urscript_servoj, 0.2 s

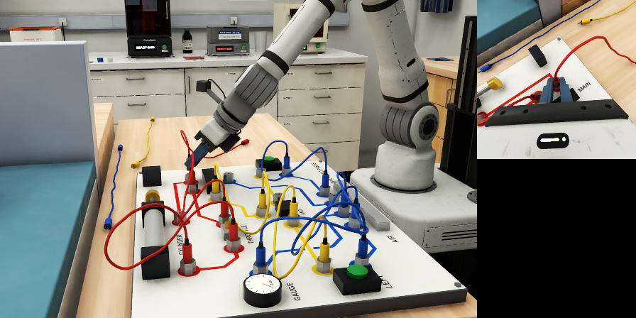R joints -19 19 116 -63 33 101, 613 79 71, 55 -32 -77, -51 -86 0, 12. Torso joints 393. Base. Camera 701 1074 402, -18 -93 -31, -98 19 0
servoj([-0.3369, 0.3362, 2.0235, -1.1016, 0.5781, 1.7630])
rq_move(227)
set_torso([0.393])
set_base([0.000, 0.000, 0.0000])

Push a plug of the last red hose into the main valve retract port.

servoj([-0.3367, 0.3420, 2.0236, -1.1047, 0.5760, 1.7675])
rq_move(254)
